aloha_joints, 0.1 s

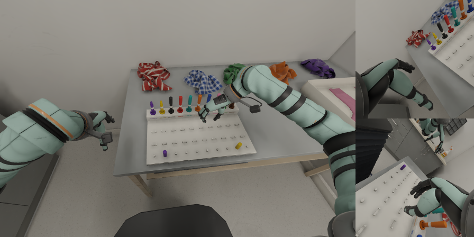R joints 48 60 -31 107 123 -90 -16, 458 -185 123, 1 1 -100, 5 100 1, 30, tips 12 18 104, 20 60 105, 5 61 105. L joints 48 49 -27 144 108 -153 133, 399 169 177, 0 0 -100, -100 0 0, 81, tips 13 10 103, 18 -89 104, 3 -90 105. Torso joints 223. Base. Camera 152 -11 540, 61 -9 -79, -13 -99 2
[0.844, 0.852, -0.467, 2.513, 1.885, -2.669, 2.317, 1.00, 0.013, 0.010, 0.103, 0.018, -0.089, 0.104, 0.003, -0.090, 0.105, 0.837, 1.047, -0.541, 1.868, 2.154, -1.562, -0.280, 0.37, 0.012, 0.018, 0.104, 0.020, 0.060, 0.105, 0.005, 0.061, 0.105, 0.223, 0.000, 0.000, 0.000]

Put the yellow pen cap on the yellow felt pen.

[0.845, 0.852, -0.469, 2.512, 1.885, -2.669, 2.318, 1.00, 0.013, 0.010, 0.103, 0.018, -0.089, 0.104, 0.003, -0.090, 0.105, 0.620, 1.182, -0.425, 1.949, 2.213, -1.528, -0.415, 0.38, 0.012, 0.018, 0.104, 0.020, 0.060, 0.105, 0.005, 0.061, 0.105, 0.223, 0.000, 0.000, 0.000]
